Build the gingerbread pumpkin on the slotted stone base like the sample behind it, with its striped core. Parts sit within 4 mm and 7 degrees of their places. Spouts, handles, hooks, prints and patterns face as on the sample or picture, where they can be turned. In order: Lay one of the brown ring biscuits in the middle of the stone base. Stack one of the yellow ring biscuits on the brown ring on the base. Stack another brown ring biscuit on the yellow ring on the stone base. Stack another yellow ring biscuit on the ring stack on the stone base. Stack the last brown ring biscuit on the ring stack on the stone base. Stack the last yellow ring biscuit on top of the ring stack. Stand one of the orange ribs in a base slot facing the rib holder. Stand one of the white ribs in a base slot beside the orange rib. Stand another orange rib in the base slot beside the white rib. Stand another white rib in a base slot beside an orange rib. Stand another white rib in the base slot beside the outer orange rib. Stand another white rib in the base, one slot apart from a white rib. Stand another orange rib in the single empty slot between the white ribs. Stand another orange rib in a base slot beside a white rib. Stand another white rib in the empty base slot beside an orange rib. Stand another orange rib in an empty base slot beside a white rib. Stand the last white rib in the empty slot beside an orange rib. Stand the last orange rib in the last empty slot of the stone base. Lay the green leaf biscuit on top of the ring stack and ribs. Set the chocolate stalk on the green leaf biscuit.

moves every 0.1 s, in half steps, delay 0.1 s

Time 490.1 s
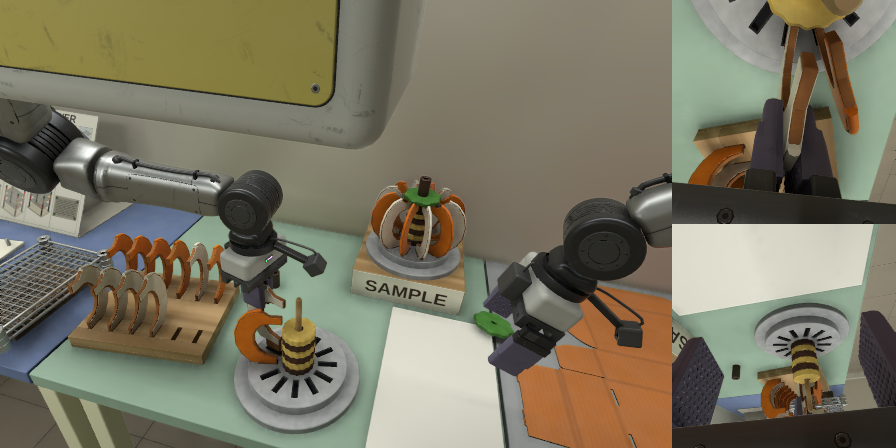C531 R558599343467594509474500403094e623497312 L472614371500600500450500414006e392558385

L500518500
L500520500
L500518500
L500510500
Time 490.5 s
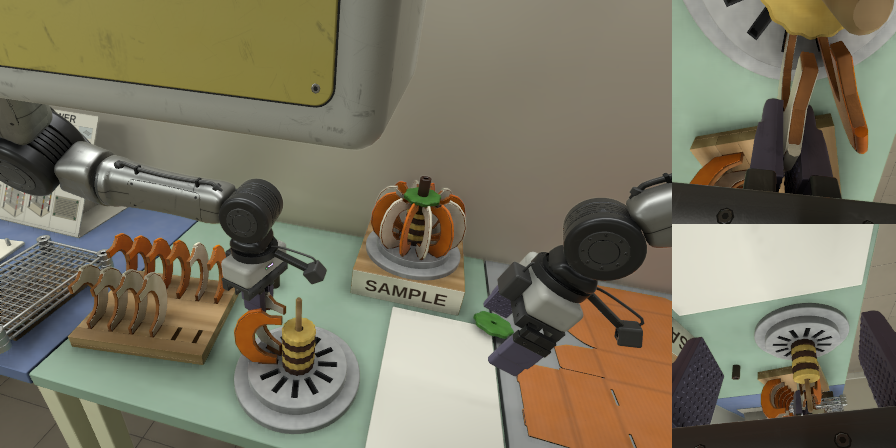C531 R558599343467594509474500403094e623497312 L472618371501600500450500414006e392558384

hold
hold
hold
L500500500500500500510
L500500500500500500508
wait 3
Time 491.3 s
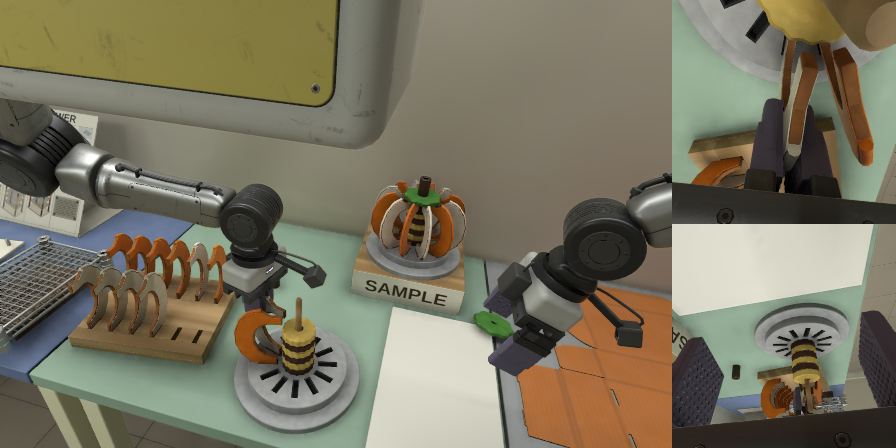C531 R558599343467594509474500403094e623497312 L472619371500600500449500414006e392559384

hold
hold
hold
hold
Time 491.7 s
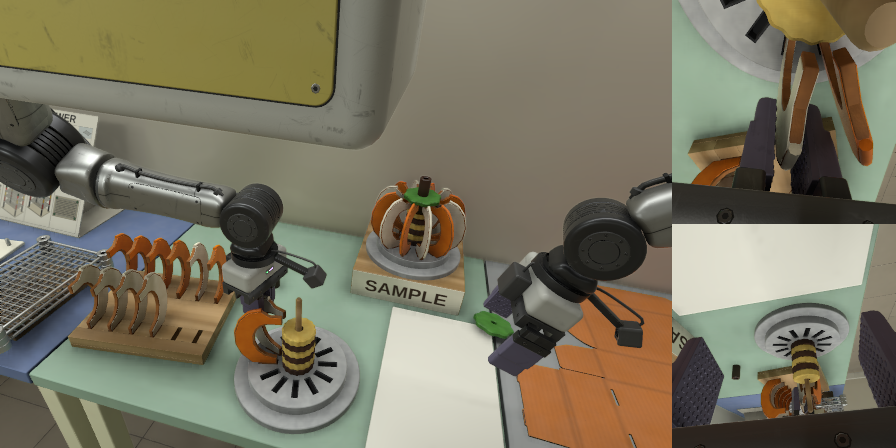C531 R558599343467594509474500403094e623497312 L472619371500600500449500414014e392559384

hold
hold
L498476500
L498450500
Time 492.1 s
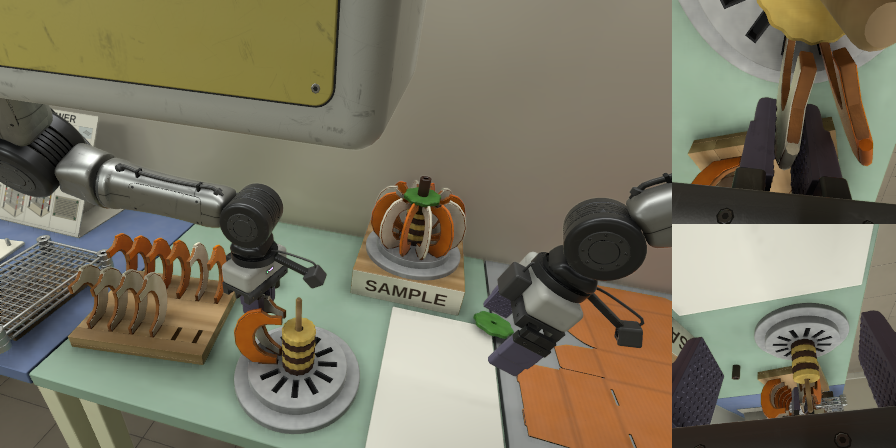C531 R558599343467594509474500403094e623497312 L472619371500600500449500414014e392558384

L499414504500502500500
L493398512500512500500
L469424547500544500500
L441468585500578502506
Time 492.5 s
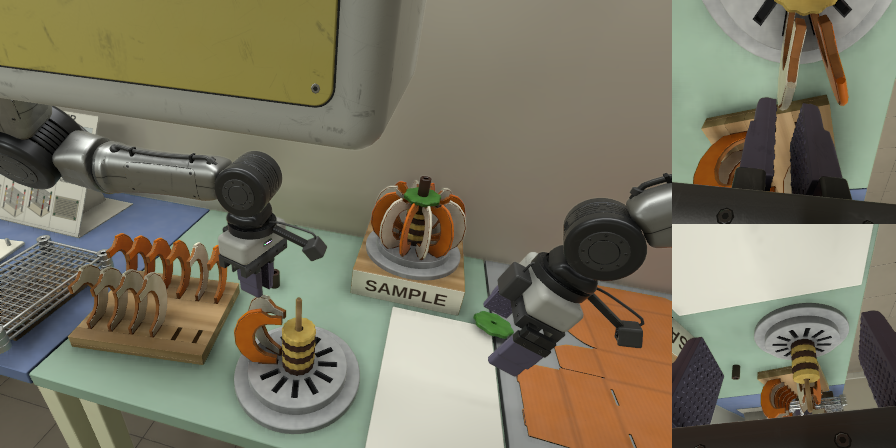C531 R558599343467594509474500403094e623497312 L471604372501600500447500415014e391556388

L424500608500598502500
L423510610500602500500
L426514607500602500500
L432516600500594500500
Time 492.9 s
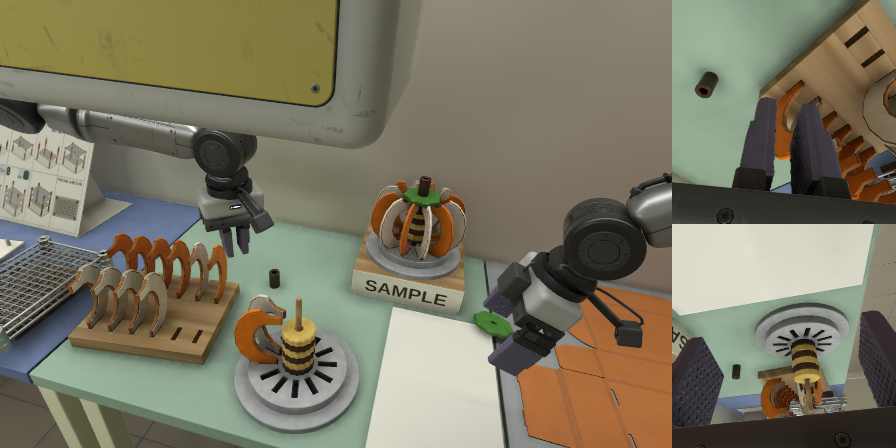C531 R558599343467594509474500403094e623497312 L458601391500600500408500462014e379539403

L452524570500568500500
L472530538500538500500
L490522511500516500500
hold
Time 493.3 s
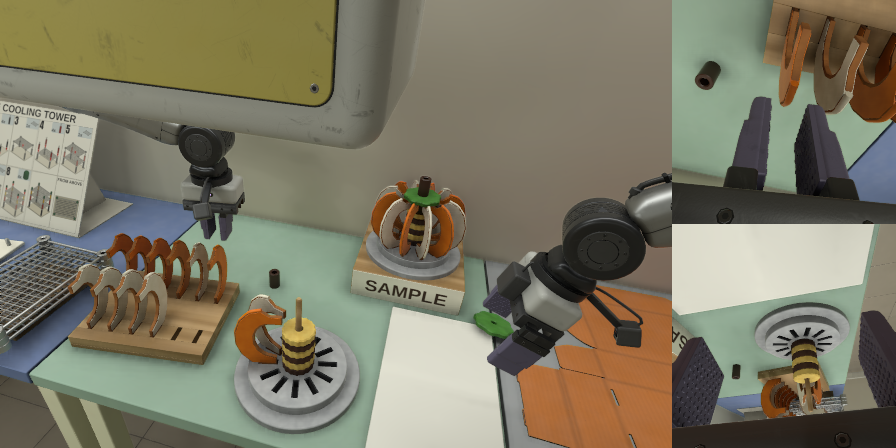C531 R558599343467594509474500403094e623497312 L448606406500600500400500510020e372528408

hold
L500500500
hold
hold
L500516500
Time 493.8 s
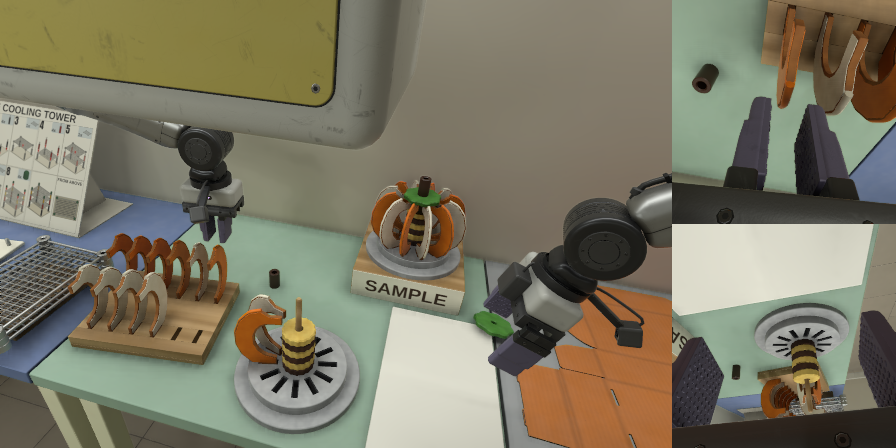C531 R558599343467594509474500403094e623497312 L447607406500600500401500512020e372528408

L500532500
L502546500
L500552500
L500548500
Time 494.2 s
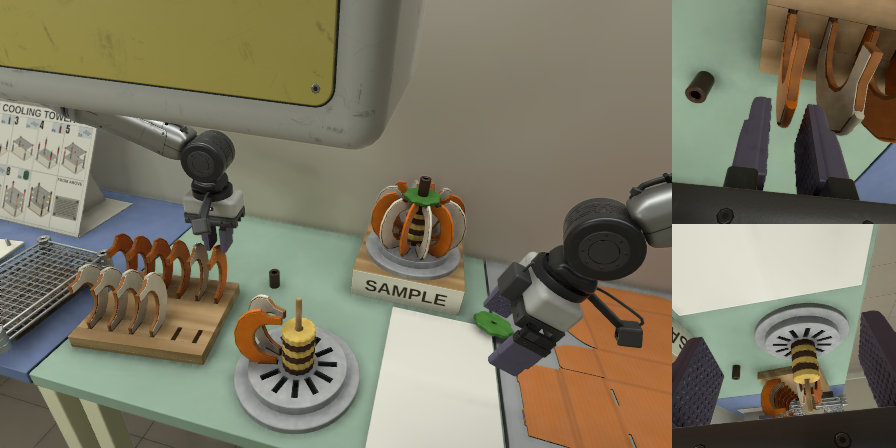C531 R558599343467594509474500403094e623497312 L447615407500600500401500512020e374532407

L500538498
L500522500
hold
hold
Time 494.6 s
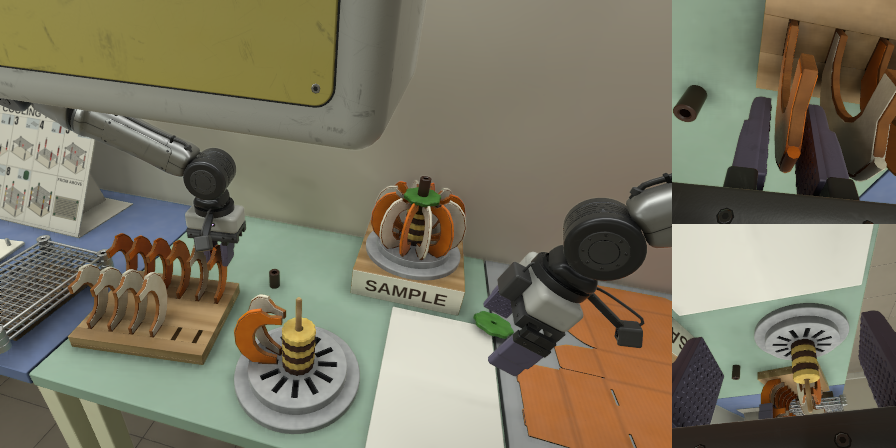C531 R558599343467594509474500403094e623497312 L447620406500600500401500512020e376534406

L500500500500500500480
hold
hold
hold
hold
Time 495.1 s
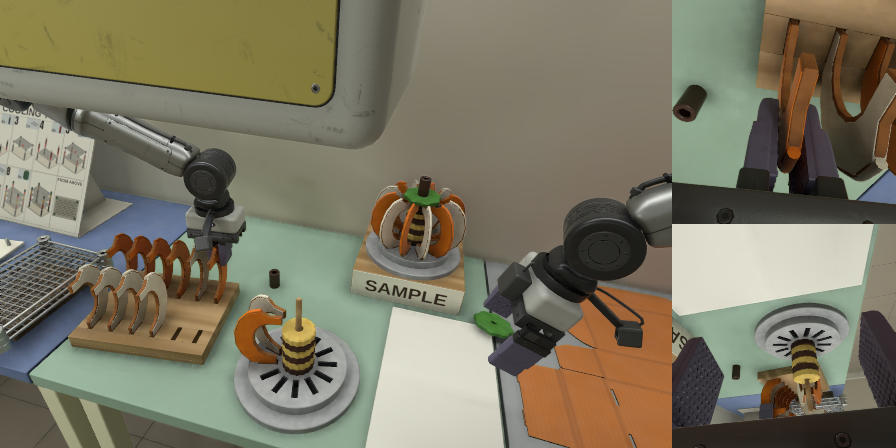C531 R558599343467594509474500403094e623497312 L447620406500600500401500512007e376534406

hold
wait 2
L500476500
L502446500
L508410500500498502500
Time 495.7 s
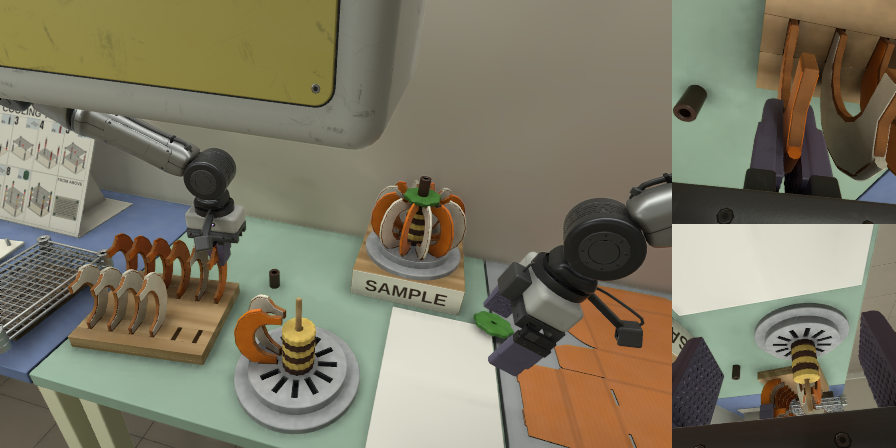C531 R558599343467594509474500403094e623497312 L447619406500600500401500512006e375534406

L521396495500492500500
L561430478500474500500
L597482459500458500500
L615522434498446500500
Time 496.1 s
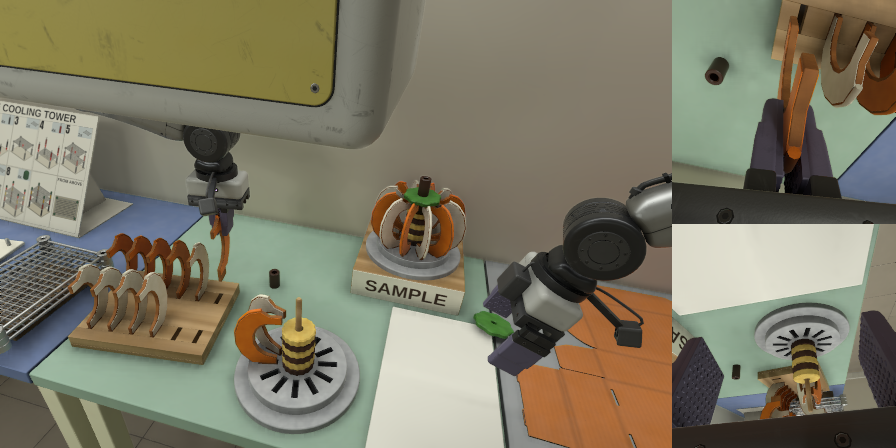C531 R557599343467594509474500403094e623497312 L452602405500600500400500504006e375529409

L607536417500444500500
L583538403500444500500
L565536399500450500500
L541536424500464498500
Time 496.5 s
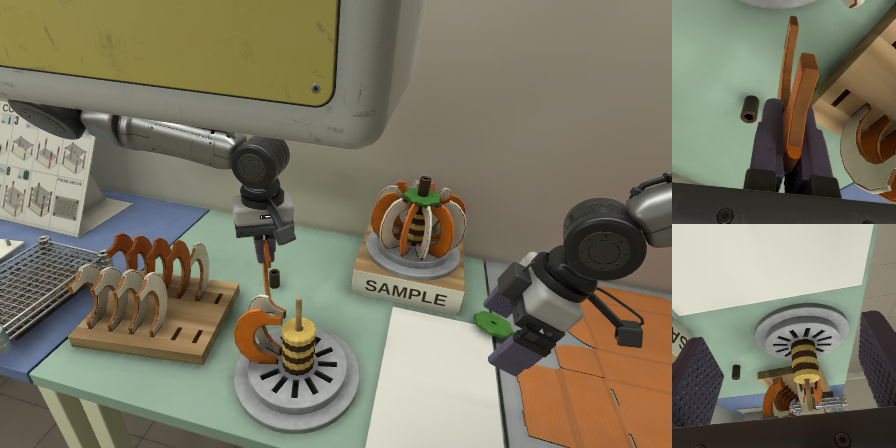C531 R558599343467594509474500403094e623497312 L474607389500600500406499467006e395546403

L520536458500480498500
L505524486
hold
hold
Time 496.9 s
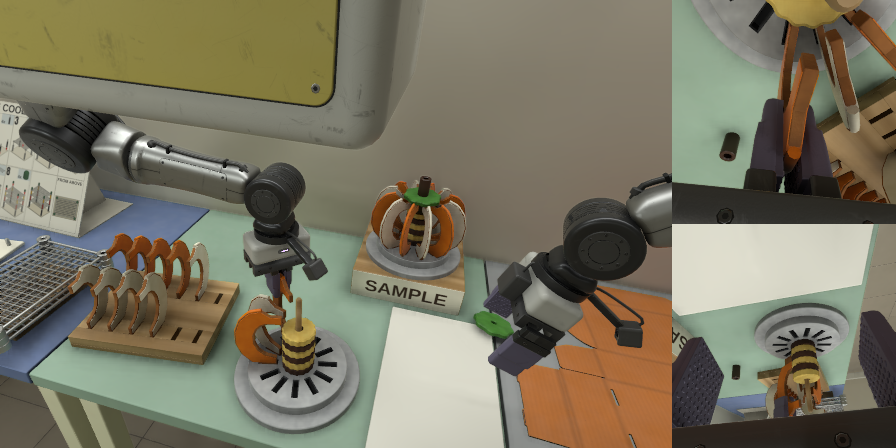C531 R558599343467594509474500403094e623497312 L479614378500600500413500450006e400554395

hold
L498506500
L498514500
L498518500
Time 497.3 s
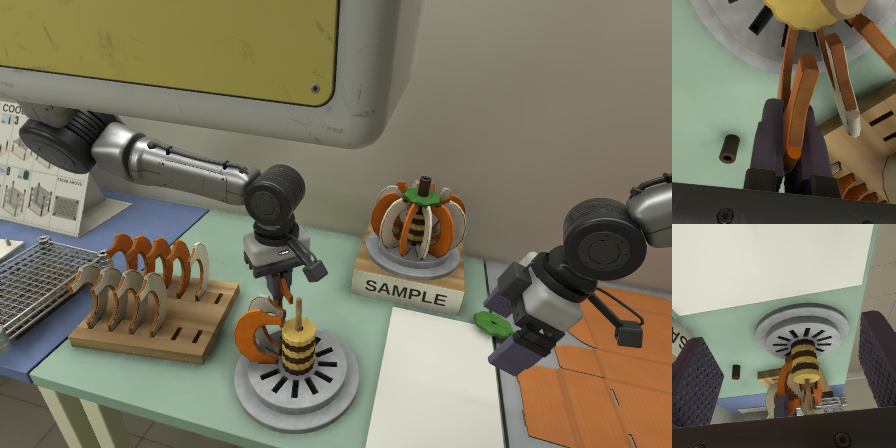C531 R558599343467594509474500403094e623497312 L479615378500600500413500451006e400554395

L500518500
L500518500
L500518500500500502500
L500510500
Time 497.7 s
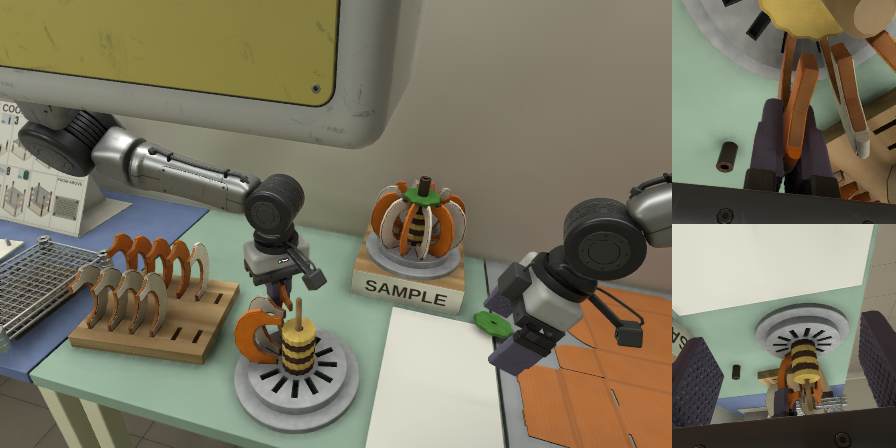C531 R558599343467594509474500403094e623497312 L479619378501600500413500451006e400555394

hold
hold
L498500500500500500510
L498500500500500500508
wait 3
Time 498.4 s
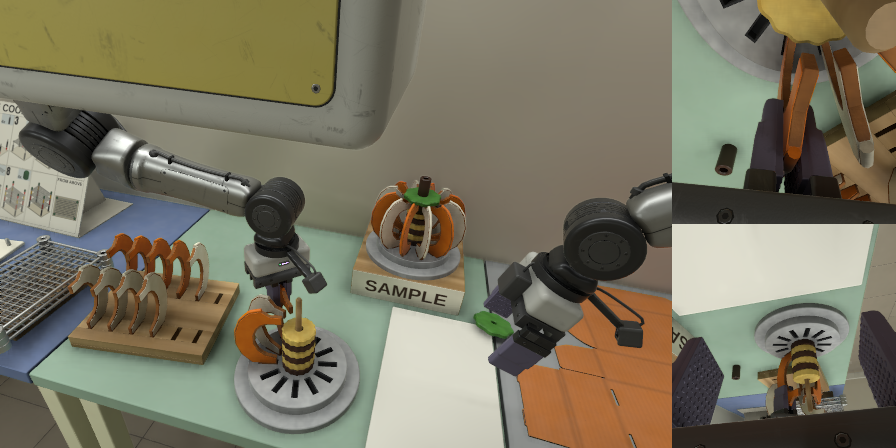C531 R558599343467594509474500403094e623497312 L479620378500600500413500451007e401555394

hold
hold
hold
hold
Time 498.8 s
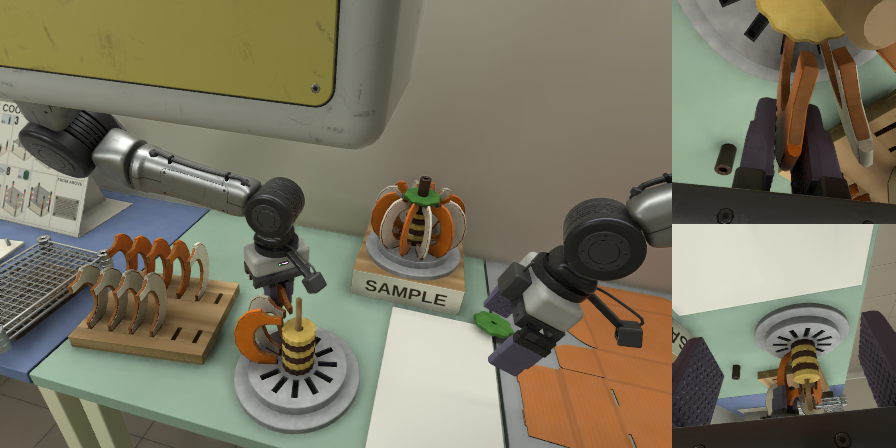C531 R558599343467594509474500403094e623497312 L479620378500600500413500451014e401555394

L500476500e499492513
L500448500
L500412502
L494392500500502500500
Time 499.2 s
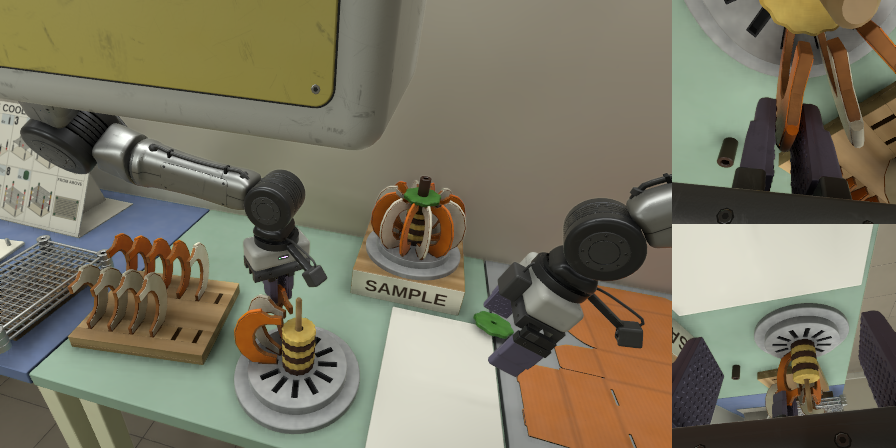C531 R558599343467594509474500403094e623497312 L479615378500600500413500451014e400554396

L460404504500514500500
L418438508500528500506
L383480511500538500500
L369508511500544500500
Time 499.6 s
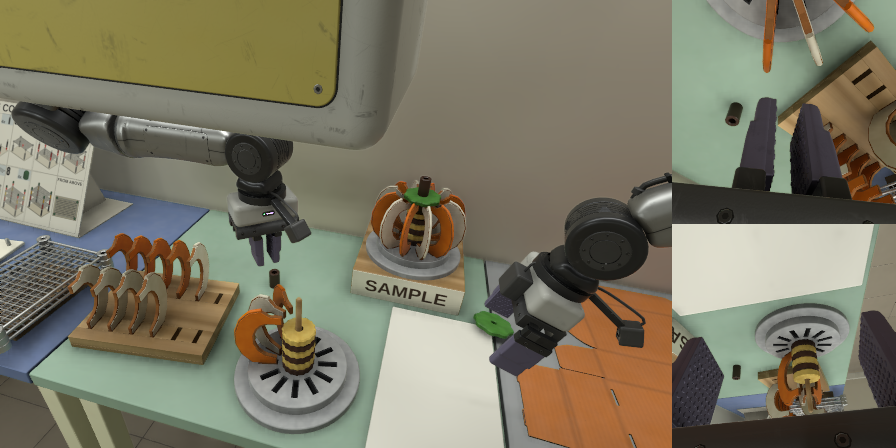C531 R558599343467594509474500403094e623497312 L468596380500600500407501462014e386544402

L365524512499546502500
L365526513499546502500
L367526513500544500500
L377524511500542500500
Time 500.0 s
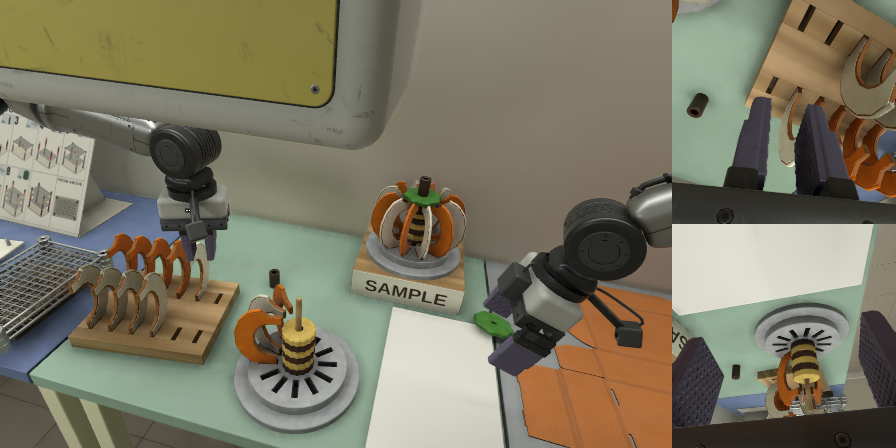C531 R558599343467594509474500403094e623497312 L444600382500600500401500489020e368533401

L411528508500530500500
L454532505500516500500
L484524500
L496510499500502500500
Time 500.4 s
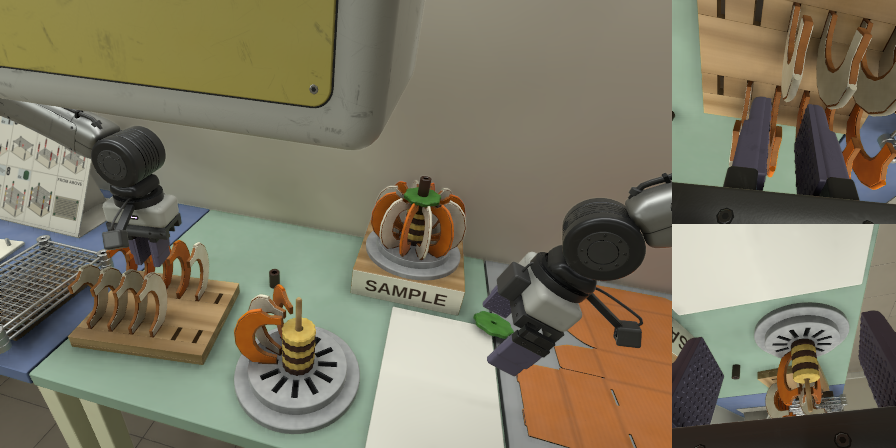C531 R558599343467594509474500403094e623497312 L425606383500600500401500512020e353522395

hold
hold
hold
L502514501
L500532502
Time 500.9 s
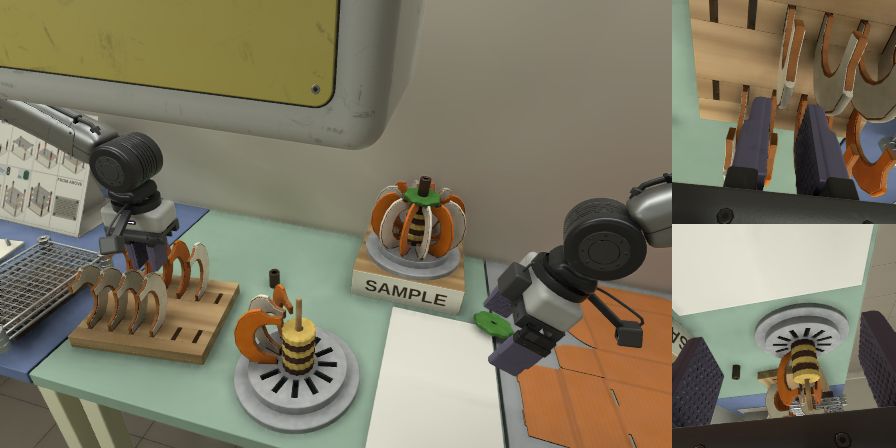C531 R558599343467594509474500403094e623497312 L425607383500600500401500512020e354523395

L500548500
L500552498
L500548498500498500500
L500538500
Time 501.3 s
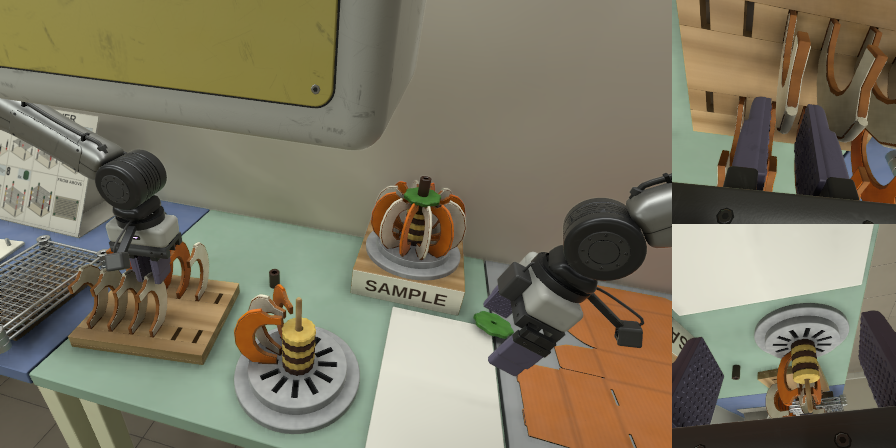C531 R558599343467594509474500403094e623497312 L425615384500600500401500512020e356526395

L500522502
hold
L500500500
L500498500500500500480
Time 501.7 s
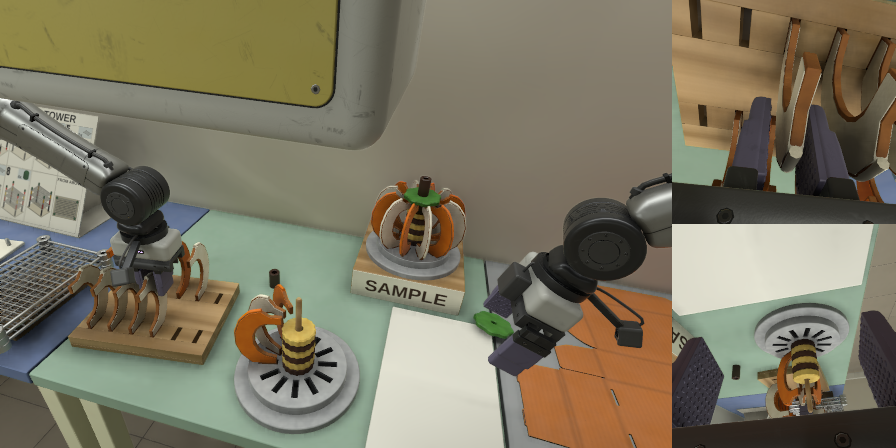C531 R558599343467594509474500403094e623497312 L425620384500600500401500511020e358529395

hold
L500500500
hold
hold
hold
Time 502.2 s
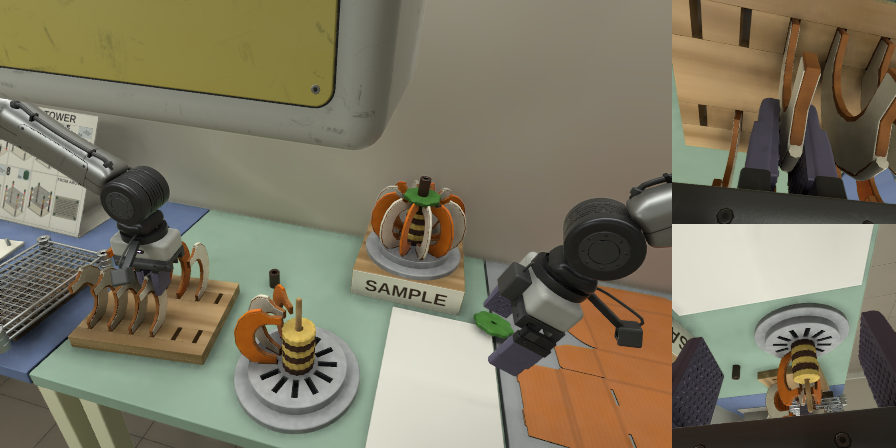C531 R558599343467594509474500403094e623497312 L425620384500600500401500511007e358529395

hold
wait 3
L500478500
L500454498500498500500
L503426489500490500500
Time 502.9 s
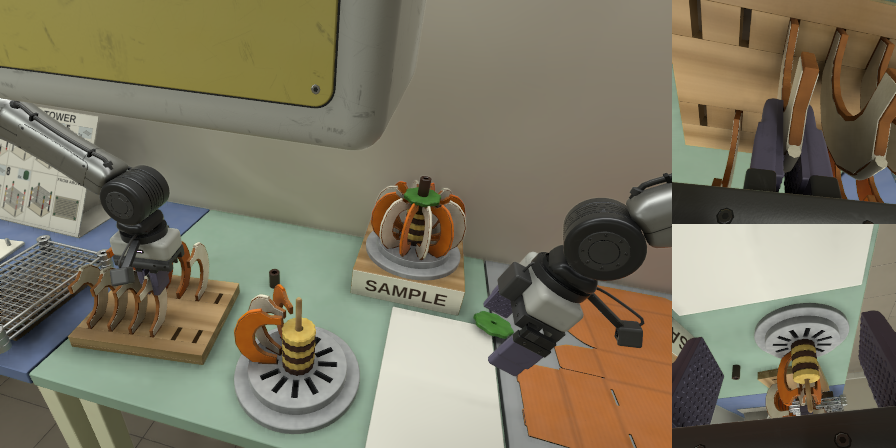C531 R558599343467594509474500403094e623497312 L425617384500600500401500511006e356527395

L508416473500476500500
L521442445500448500500
L531482420500420500500
L545508408498404500500e528576454
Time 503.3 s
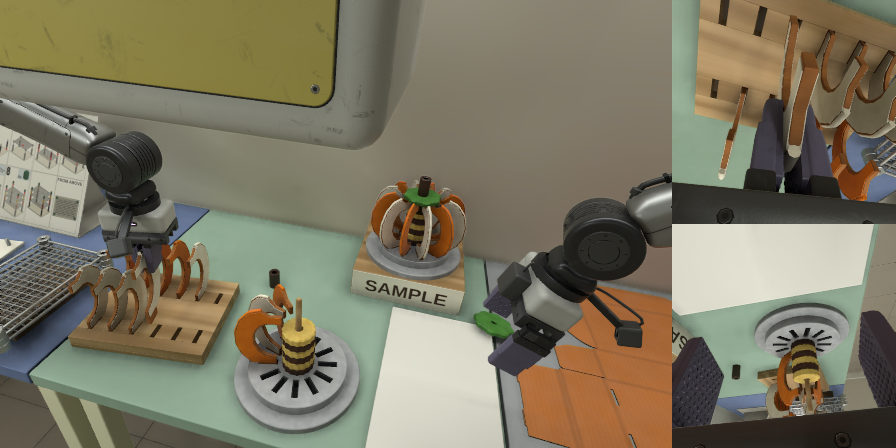C531 R558599343467594509474500403094e623497312 L427605378500600500400500493006e353525393

L551512415500402500500e536580448
L559510430500402500500
L564510436500400500500
L572510449500402500500
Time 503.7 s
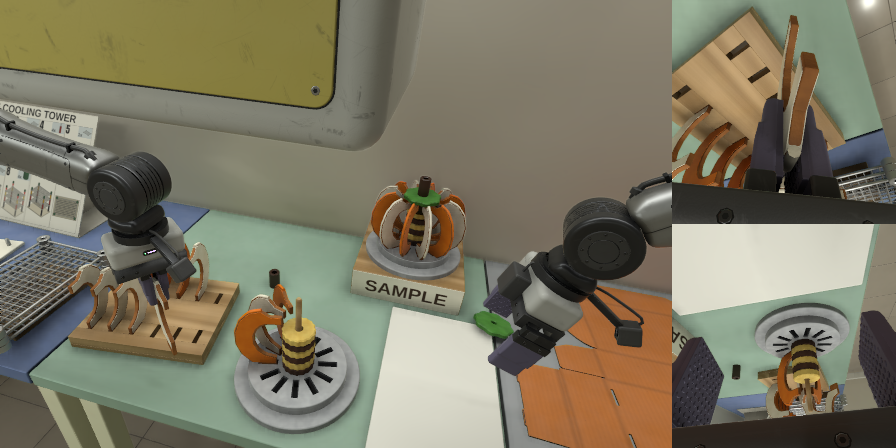C531 R558599343467594509474500403094e623497312 L437606361500600500427500432006e360541382

L578510458500402500500
L585510470500402500500
L592510479500402500500
L596510488500406500500
